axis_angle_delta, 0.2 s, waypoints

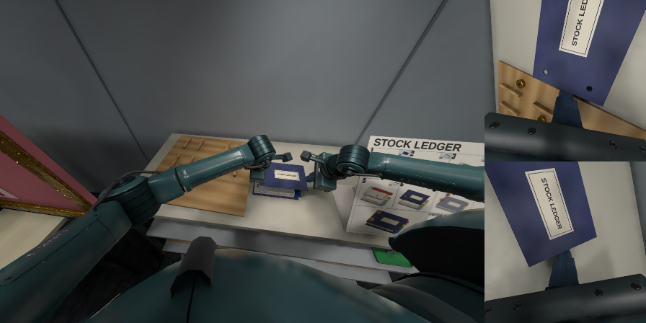R 423 -336 60, 46 2 -89, 82 -40 41, 0. L 488 -157 64, 40 -13 -91, -85 31 -42, 0. Base. Camera 109 -17 520, 70 -15 -70, -21 -98 0

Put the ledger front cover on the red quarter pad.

right position: 0.4 -1.2 -1.0; rotation: 0.76 -0.39 0.53 1.1
left position: -0.1 -2.4 -0.8; rotation: -0.90 -0.22 -0.38 1.2
